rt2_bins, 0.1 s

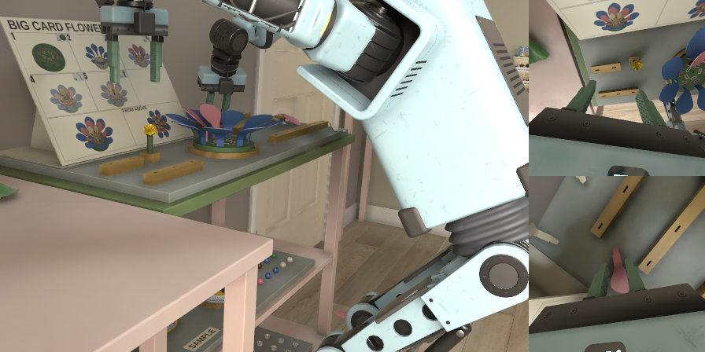R 568 -122 872, 29 -24 -93, -65 -76 -1, 29. L 484 292 991, 0 0 -100, -36 -93 0, 71. Base. Camera -219 1121 1085, 44 -86 -25, -88 -47 5

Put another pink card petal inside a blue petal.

0 130 127 123 127 128 128 187 128 128 128 128 128 128 90 128 128 128
